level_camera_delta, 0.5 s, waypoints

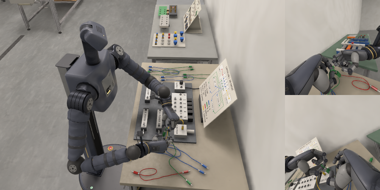R 80 1039 843, 35 32 88, 93 -2 -36, 12, tips 17 28 106, 17 67 108, 7 44 74, -10 41 66, -22 40 57. L 89 1035 867, -27 82 -50, -64 23 73, 0, tips 18 -40 105, 19 -52 107, 7 -44 65, -10 -42 57, -21 -41 52. Base. Camera 1250, -3 66 75, 100 4 0

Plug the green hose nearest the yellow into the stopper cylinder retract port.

R532543418456473496500t500500500i500499500m500500500r500500500l500500502 L463509558500500500501t500499499i500501499m500500500r500500501l500500501 B500500500
